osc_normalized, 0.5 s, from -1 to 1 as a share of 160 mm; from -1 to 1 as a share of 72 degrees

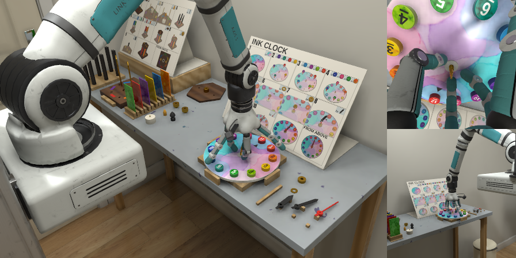R 561 61 42, 0 0 -100, 45 89 0, 32, tips 0 -24 147, 110 -36 132, 14 19 147, -14 19 146, -113 -36 129. Base. Camera -62 -584 721, 48 68 -55, 79 -61 -7

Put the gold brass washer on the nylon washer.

[-0.001, -0.002, 0.090, 0.000, 0.000, 0.000, 0.60, 0.000, 0.000, 0.000, 0.003, -0.001, -0.001, 0.000, 0.000, 0.000, 0.000, 0.000, 0.000, 0.000, 0.000, 0.000, 0.000, 0.000, 0.000]
